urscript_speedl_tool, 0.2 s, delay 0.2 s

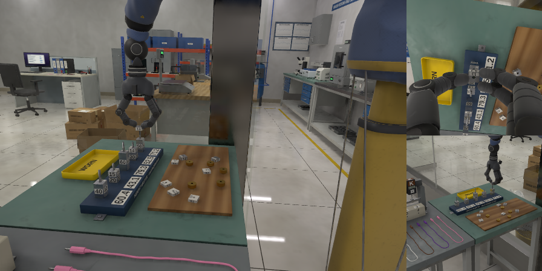R -222 252 869, 0 100 0, 100 0 -2, 16, tips 0 -21 159, 15 18 160, -15 18 160. Base. Camera 373, 1 31 95, 100 -3 0

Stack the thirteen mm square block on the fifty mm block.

speedl(in_tool([0.000, -0.002, 0.004, 0.00, 0.00, 0.00]), a=5)
rq_move(252)
set_thumb([0.000, 0.000, 0.000])
set_index([0.000, 0.000, 0.000])
set_middle([0.000, 0.000, 0.000])
set_base([0.000, 0.000, 0.00])
